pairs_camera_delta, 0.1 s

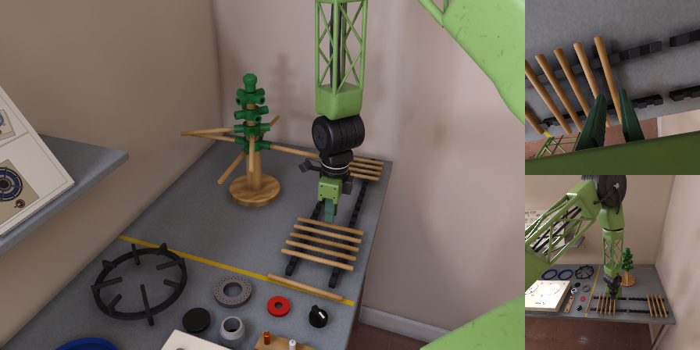R 172 110 1011, 3 84 54, 38 -51 77, 21. Base. Camera 688, -3 -84 -54

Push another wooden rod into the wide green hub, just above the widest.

position x=+0 y=+4 z=+3 | base forward=+0 left=+0 turn_left=+0.0
